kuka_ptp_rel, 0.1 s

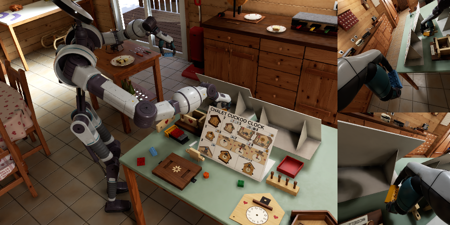R joints 71 37 -68 76 54 -50 40, 863 -174 122, -1 22 -98, 100 6 0, 37, tips 21 18 153, 22 95 155, 9 56 79. L joints 45 63 -22 128 60 -83 31, 574 298 352, 1 0 -100, -97 26 -1, 34, tips 22 -24 153, 21 -101 155, 8 -56 78. Torso joints 551. Base. Camera 446 -1797 1295, 3 82 -58, 99 -10 -9

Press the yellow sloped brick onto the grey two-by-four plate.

R: PTP_REL {A1 0.35, A2 0.53, A3 -0.26, A4 0.07, A5 4.14, A6 0.46, A7 -5.73}
R: GRIP(21.8)
L: PTP_REL {A1 -0.05, A2 -0.02, A3 -0.04, A4 -0.02, A5 -0.03, A6 0.01, A7 0.00}
L: GRIP(18.8)
